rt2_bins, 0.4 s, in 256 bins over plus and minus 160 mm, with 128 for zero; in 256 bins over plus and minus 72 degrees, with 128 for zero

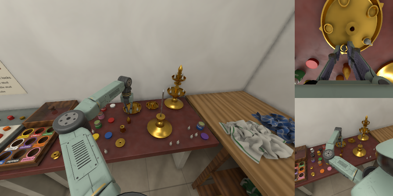R 828 -105 41, 0 0 -100, -37 -93 0, 20. Base. Camera 238 -32 566, 76 -29 -58, -36 -93 0

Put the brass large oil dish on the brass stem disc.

0 128 128 138 128 128 128 213 128 128 128
